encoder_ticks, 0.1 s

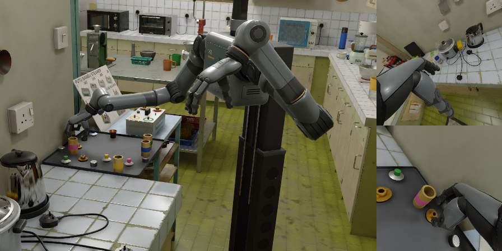R joints 9 33 -9 84 20 -52 22, 607 -413 53, 4 -1 -100, 98 -18 4, 35, tips 17 21 123, 26 73 125, 6 72 124, -13 40 66. L joints -14 63 55 131 81 -102 16, 381 472 457, 0 0 -100, -100 0 0, 96, tips 17 13 122, 29 -106 123, 6 -107 125, -18 -107 121. Torso joints 799. Base. Camera 879 1476 791, -38 -87 -33, -92 38 5
2151,2420,1950,3006,2273,1460,2295,35,17,21,123,26,73,125,6,72,124,-13,40,66,1894,2769,2679,3536,2973,890,2228,96,17,13,122,29,-106,123,6,-107,125,-18,-107,121,799,0,0,2048

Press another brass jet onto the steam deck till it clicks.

2151,2419,1950,3005,2272,1460,2296,35,17,21,123,26,73,125,6,72,124,-13,40,66,1894,2769,2678,3535,2973,890,2228,96,17,13,122,29,-106,123,6,-107,125,-18,-107,121,799,0,0,2048
